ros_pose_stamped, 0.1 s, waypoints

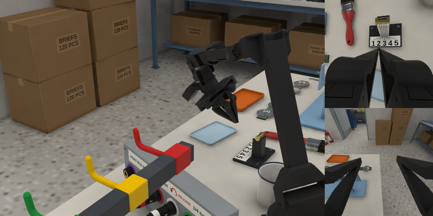R 267 -478 295, 95 7 -31, 10 -99 8, 66. L 385 220 95, -50 -21 -84, -8 98 -19, 2. Camera -187 1095 610, 63 -65 -42, -73 -69 -3
right_pose: {position: {x: 0.2669, y: -0.4777, z: 0.2950}, orientation: {x: 0.808, y: 0.062, z: 0.586, w: 0.003}}
right_gripper: {position: 0.0660}
left_pose: {position: {x: 0.3852, y: 0.2197, z: 0.0946}, orientation: {x: 0.012, y: -0.959, z: 0.105, w: 0.263}}
left_gripper: {position: 0.0017}

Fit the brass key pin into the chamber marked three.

right_pose: {position: {x: 0.2671, y: -0.4778, z: 0.2954}, orientation: {x: 0.808, y: 0.061, z: 0.586, w: 0.002}}
left_pose: {position: {x: 0.3643, y: 0.2261, z: 0.1010}, orientation: {x: -0.194, y: -0.916, z: 0.202, w: 0.287}}
left_gripper: {position: 0.0000}
